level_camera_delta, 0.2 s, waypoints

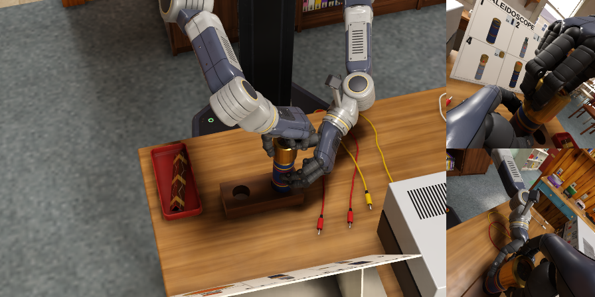R 81 1139 894, 0 100 0, 91 0 42, 45, tips 14 16 125, 24 75 126, 7 76 126, -10 40 65, -21 39 59. L 80 1213 892, -91 37 -20, -22 0 98, 35, tips 15 -21 124, 23 -70 125, 6 -72 125, -10 -43 56, -22 -42 51. Base. Camera 1311, -3 79 62, 100 4 0

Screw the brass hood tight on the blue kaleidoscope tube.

R501500499499533500484t504535490i498483496m499483494r500500498l501500497 L501500500500500500485t503465488i499518495m499519492r500501500l500500500 B500500500
